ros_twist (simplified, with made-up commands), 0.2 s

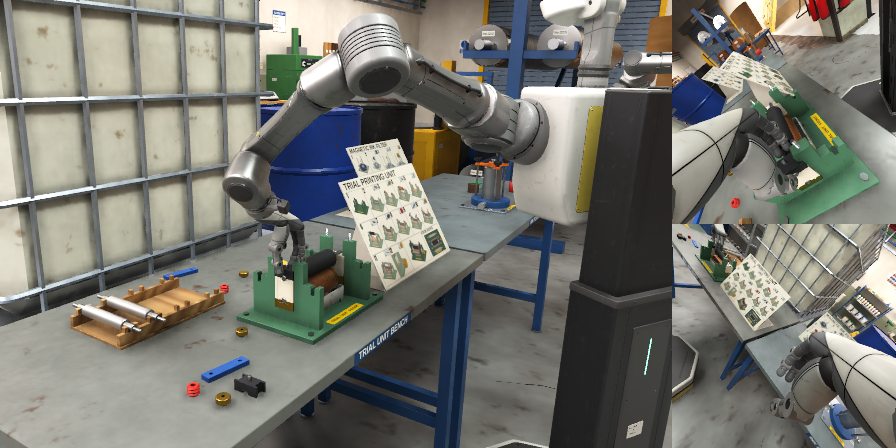R 407 -448 351, 0 0 -100, 57 82 0, 34, tips 14 26 134, 25 76 136, 7 76 136, -11 76 131. L 227 633 135, 0 0 -100, -55 84 -1, 36, tips 14 -26 134, 26 -79 135, 7 -76 135, -11 -45 66. Base. Camera -851 1033 539, 87 -41 -26, -42 -91 2

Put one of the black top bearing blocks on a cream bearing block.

right_twist: {linear: {x: 0.000, y: 0.000, z: 0.000}, angular: {x: 0.00, y: 0.00, z: 0.00}}
right_gripper: {position: 0.034}
right_thumb: {thumb_x: 0.000, thumb_y: 0.000, thumb_z: 0.000}
right_index: {index_x: 0.000, index_y: 0.000, index_z: 0.000}
right_middle: {middle_x: 0.000, middle_y: 0.000, middle_z: 0.000}
right_ring: {ring_x: 0.000, ring_y: 0.000, ring_z: 0.000}
left_twist: {linear: {x: 0.000, y: -0.001, z: 0.024}, angular: {x: 0.00, y: 0.00, z: 0.00}}
left_gripper: {position: 0.036}
left_thumb: {thumb_x: 0.000, thumb_y: 0.000, thumb_z: 0.000}
left_index: {index_x: 0.002, index_y: 0.006, index_z: 0.000}
left_middle: {middle_x: 0.000, middle_y: 0.000, middle_z: 0.000}
left_ring: {ring_x: 0.000, ring_y: 0.002, ring_z: 0.016}
cmd_vel: {linear: {x: 0.000, y: 0.000}, angular: {z: 0.00}}
